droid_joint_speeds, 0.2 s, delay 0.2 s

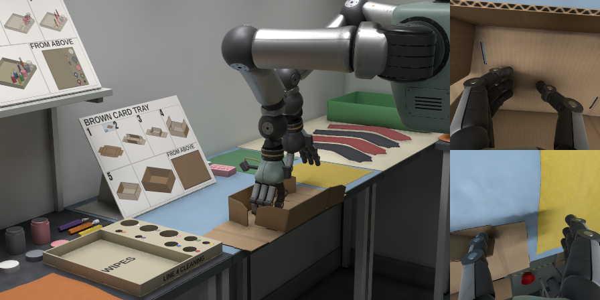R joints 99 23 -130 93 -68 2 -108, 527 -243 52, -1 -27 -96, -7 -96 27, 126, tips 0 -76 145, 23 74 146, 0 74 147, -23 74 147. L joints 92 10 -122 96 -60 -1 -100, 470 43 21, 0 3 -100, -8 -100 -2, 39, tips 0 28 145, 23 -28 147, 0 -28 146, -23 -28 147. Torso joints 766. Base. Camera -358 1613 646, 51 -82 -25, -85 -52 -1

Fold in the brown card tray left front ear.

[0.00, -0.03, 0.05, 0.15, -0.05, -0.04, 0.17, 0.00, 0.000, 0.000, 0.000, 0.000, 0.000, 0.000, 0.000, 0.000, 0.000, 0.000, 0.000, 0.000, 0.00, 0.00, 0.00, 0.00, 0.00, 0.00, 0.00, 0.64, 0.000, 0.000, 0.000, 0.000, 0.000, 0.000, 0.000, 0.000, 0.000, 0.000, 0.000, 0.000, 0.000, 0.000, 0.000, 0.00]
